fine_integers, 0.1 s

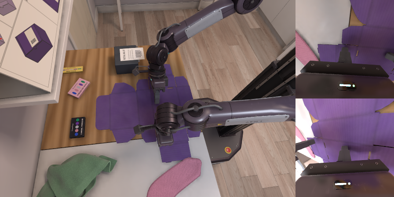R 460 -6 17, 1 51 -86, 0 -86 -51, 0. L 474 159 30, 0 0 -100, -1 -100 0, 0. Base. Camera 569 315 668, -9 -46 -88, -99 13 4
46025,-562,1739,-26051,46,-157,0,47357,15902,3047,-31374,144,54,0,0,0,0

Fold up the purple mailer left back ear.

43955,-2490,1066,-26166,79,17,47,47327,15850,3130,-31365,149,33,0,14,7,-1
